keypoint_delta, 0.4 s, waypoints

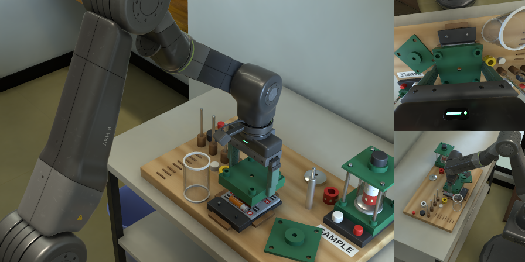R 116 841 975, 0 100 0, -66 0 75, 100. Base. Camera 946, 0 59 80, 100 0 0

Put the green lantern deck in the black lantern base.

R500524500494500508507500493 B500500500
